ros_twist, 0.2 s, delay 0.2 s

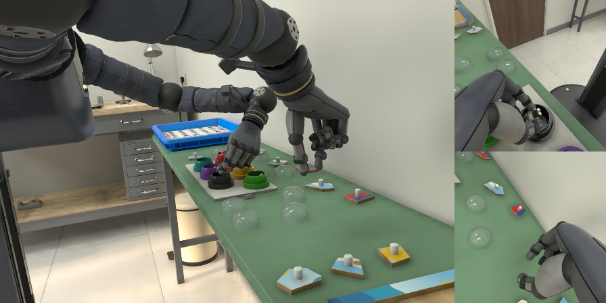R 471 -310 137, 0 0 -100, 91 42 0, 12, tips 15 28 124, 15 66 125, 7 44 74, -10 41 66, -21 39 60. L 418 42 52, -54 16 -83, 30 95 0, 5, tips 15 -32 124, 15 -60 126, 7 -44 67, -10 -42 60, -21 -40 54. Base. Camera 179 -829 301, 27 94 -22, 95 -30 -8

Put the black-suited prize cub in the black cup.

right_twist: {linear: {x: 0.000, y: 0.000, z: 0.000}, angular: {x: 0.00, y: 0.00, z: 0.00}}
right_gripper: {position: 0.013}
right_thumb: {thumb_x: 0.000, thumb_y: 0.000, thumb_z: 0.000}
right_index: {index_x: 0.000, index_y: 0.000, index_z: 0.000}
right_middle: {middle_x: 0.000, middle_y: 0.000, middle_z: 0.000}
right_ring: {ring_x: 0.000, ring_y: 0.000, ring_z: 0.000}
right_little: {little_x: 0.000, little_y: 0.000, little_z: 0.000}
left_twist: {linear: {x: 0.000, y: 0.000, z: 0.000}, angular: {x: 0.00, y: 0.00, z: 0.00}}
left_gripper: {position: 0.008}
left_thumb: {thumb_x: 0.000, thumb_y: 0.015, thumb_z: 0.001}
left_index: {index_x: 0.000, index_y: -0.016, index_z: 0.001}
left_middle: {middle_x: 0.000, middle_y: 0.000, middle_z: 0.000}
left_ring: {ring_x: 0.000, ring_y: 0.000, ring_z: 0.000}
left_little: {little_x: 0.000, little_y: 0.000, little_z: 0.000}
cmd_vel: {linear: {x: 0.000, y: 0.000}, angular: {z: 0.00}}
